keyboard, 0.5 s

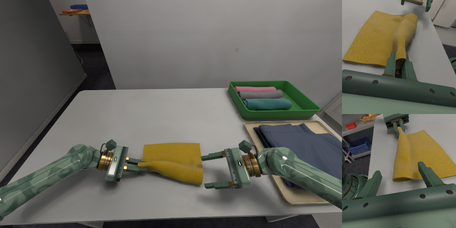R 121 458 185, -91 42 4, 4 1 100, 82. L -102 500 217, 92 40 1, 1 1 -100, 13. Base. Head 0 45. Camera 522, 0 71 71, 100 0 0

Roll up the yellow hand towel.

R> a31 f31 w2 e6 j1 x3 L> x7
